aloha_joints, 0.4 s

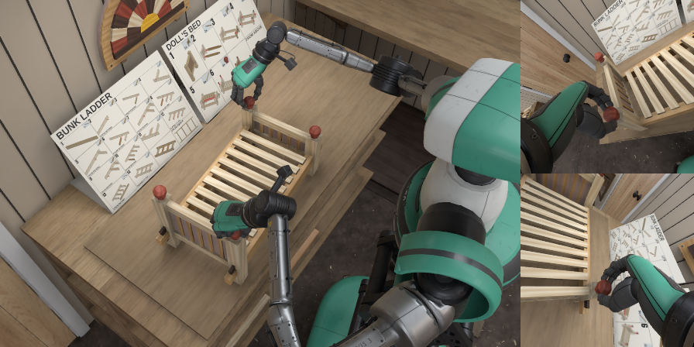R joints 54 41 -32 65 78 -77 -47, 592 -305 213, 0 -1 -100, 62 79 -1, 25, tips 15 24 124, 24 64 125, 6 64 125, -10 40 60, -21 40 54. L joints 83 59 -81 127 53 -79 68, 449 146 279, 1 1 -100, -100 4 -1, 25, tips 15 -24 124, 24 -65 126, 6 -64 125, -10 -40 60, -21 -40 55. Torso joints 371. Base. Camera 184 659 1320, 21 -54 -82, -93 -36 0
[1.442, 1.022, -1.414, 2.212, 0.924, -1.381, 1.179, 0.26, 0.015, -0.024, 0.124, 0.024, -0.065, 0.126, 0.006, -0.064, 0.125, -0.010, -0.040, 0.060, -0.021, -0.040, 0.055, 0.940, 0.712, -0.558, 1.130, 1.353, -1.350, -0.821, 0.26, 0.015, 0.024, 0.124, 0.024, 0.064, 0.125, 0.006, 0.064, 0.125, -0.010, 0.040, 0.060, -0.021, 0.040, 0.054, 0.371, 0.000, 0.000, 0.000]

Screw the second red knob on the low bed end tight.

[1.402, 1.132, -1.372, 2.062, 1.430, -0.992, 0.121, 0.11, 0.017, -0.052, 0.115, 0.022, -0.050, 0.120, 0.006, -0.050, 0.119, -0.010, -0.041, 0.057, -0.021, -0.041, 0.052, 0.782, 0.805, -0.583, 1.503, 0.862, -1.202, 0.224, 0.10, 0.018, 0.053, 0.114, 0.022, 0.050, 0.120, 0.005, 0.049, 0.119, -0.010, 0.041, 0.057, -0.021, 0.042, 0.051, 0.372, 0.000, 0.000, 0.000]
